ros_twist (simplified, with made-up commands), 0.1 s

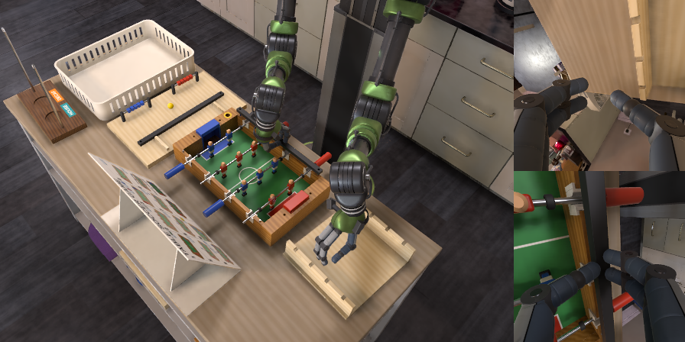R 435 100 973, -53 -1 -85, -85 1 53, 4, tips 0 -8 141, 12 13 147, -12 13 147. L 675 510 1049, 58 9 -81, -76 41 -50, 25, tips 0 21 145, 12 -21 147, -12 -21 146. Base. Camera 1174 755 2056, -43 -45 -78, -73 69 1

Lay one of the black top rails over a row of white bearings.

right_twist: {linear: {x: 0.000, y: 0.000, z: -0.016}, angular: {x: 0.00, y: 0.00, z: 0.00}}
right_gripper: {position: 0.000}
right_thumb: {thumb_x: 0.000, thumb_y: 0.000, thumb_z: 0.000}
right_index: {index_x: 0.000, index_y: 0.000, index_z: 0.000}
right_middle: {middle_x: 0.000, middle_y: 0.000, middle_z: 0.000}
left_twist: {linear: {x: 0.000, y: 0.000, z: 0.000}, angular: {x: 0.00, y: 0.00, z: 0.00}}
left_gripper: {position: 0.025}
left_thumb: {thumb_x: 0.000, thumb_y: 0.000, thumb_z: 0.000}
left_index: {index_x: 0.000, index_y: 0.000, index_z: 0.000}
left_middle: {middle_x: 0.000, middle_y: 0.000, middle_z: 0.000}
cmd_vel: {linear: {x: 0.000, y: 0.000}, angular: {z: 0.00}}
